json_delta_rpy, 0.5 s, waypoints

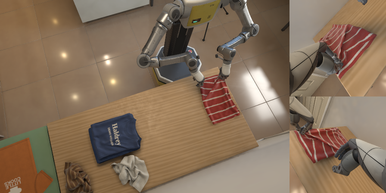R 506 -143 912, 0 0 -100, 91 41 0, 30, tips 15 28 134, 25 74 135, 6 74 135, -11 74 131. L 502 93 824, 0 0 -100, -94 34 0, 0, tips 18 -45 133, 26 -50 135, 6 -55 136, -11 -52 132. Base. Camera 1001 -757 2459, -31 11 -94, 33 94 0

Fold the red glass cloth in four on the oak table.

{"right": {"position": {"x": 0.1, "y": 0.3, "z": 0.2}, "rotation": {"roll": 0.1, "pitch": 0.0, "yaw": 0.1}, "thumb": {"thumb_x": -0.1, "thumb_y": 0.4, "thumb_z": 0.4}, "index": {"index_x": 0.0, "index_y": 0.4, "index_z": 0.6}, "middle": {"middle_x": 0.0, "middle_y": -0.6, "middle_z": -0.2}, "ring": {"ring_x": 0.0, "ring_y": 0.0, "ring_z": 0.3}}, "left": {"position": {"x": -0.5, "y": 0.6, "z": -6.8}, "rotation": {"roll": 0.0, "pitch": 0.2, "yaw": 0.3}, "thumb": {"thumb_x": 0.9, "thumb_y": -16.8, "thumb_z": -6.8}, "index": {"index_x": -4.8, "index_y": 10.5, "index_z": -4.7}, "middle": {"middle_x": -0.5, "middle_y": 7.0, "middle_z": -3.7}, "ring": {"ring_x": 0.0, "ring_y": -0.7, "ring_z": 0.0}}}
